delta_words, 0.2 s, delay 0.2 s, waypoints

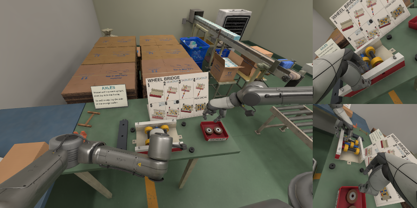R 286 513 422, 0 100 0, -92 0 40, 19, tips 15 26 134, 16 76 135, 7 47 80, -10 43 71. L 16 588 314, 1 100 0, 14 0 -99, 26, tips 15 -29 134, 25 -71 136, 6 -71 135, -11 -46 61. Base. Camera 665, 0 69 72, 100 0 0

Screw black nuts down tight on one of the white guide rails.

R right 0 open 1t500500500i500499500m500500500r500500500 L up 60 open 9t499504500i500494500m501495500r500503509 B500500500
